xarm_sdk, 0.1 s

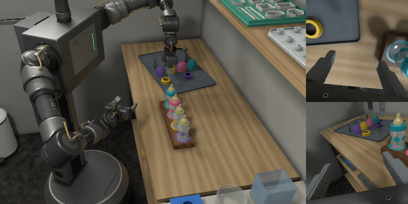R 334 -16 964, -1 98 -20, 100 1 0, 88. L 441 332 959, 0 0 -100, 42 -91 0, 75. Base. Camera 854 -1061 1855, -27 75 -61, 94 35 1
right.set_servo_cartesian([334.1, -16.2, 964.4, 178.8, -78.4, 91.8])
right.set_gripper_position(679)
left.set_servo_cartesian([441.4, 332.1, 959.0, -179.9, 0.0, 24.9])
left.set_gripper_position(576)
base.move(0.0, 0.0, 0.0)

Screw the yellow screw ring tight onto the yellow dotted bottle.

right.set_servo_cartesian([334.3, -16.4, 964.4, 178.8, -78.4, 91.8])
left.set_servo_cartesian([421.6, 375.1, 931.3, -180.0, 0.0, 42.3])
